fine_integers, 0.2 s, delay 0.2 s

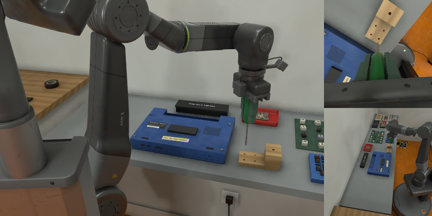R 278 -413 988, 0 -1 -100, -94 -33 0, 24. Base. Camera -486 -192 1438, 88 3 -47, 0 -100 -5
27836,-41253,98762,25598,-18106,51,2389,0,0,0

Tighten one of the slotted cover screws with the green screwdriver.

28739,-34828,99033,29194,-11618,-39,0,0,-7,-4
